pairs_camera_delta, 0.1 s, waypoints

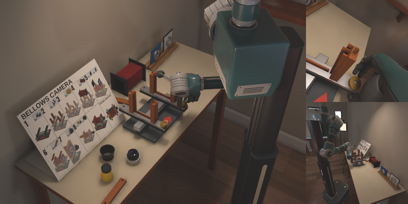R 129 3 1772, -11 68 73, 61 -53 59, 38, tips 15 20 125, 23 73 125, 6 73 125, -10 40 66, -21 39 60. Base. Camera 1293, 0 -74 -67

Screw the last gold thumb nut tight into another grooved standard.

position x=+1 y=+0 z=+0 rotation rx=-0.1 ry=-15.9 rz=-14.9 grip=+1 thumb thumb_x=+0 thumb_y=+0 thumb_z=+0 index index_x=+1 index_y=+1 index_z=+0 middle middle_x=+0 middle_y=+0 middle_z=+0 ring ring_x=+0 ring_y=+0 ring_z=+0 little little_x=+0 little_y=+0 little_z=+0 | base forward=+0 left=+0 turn_left=+0.0
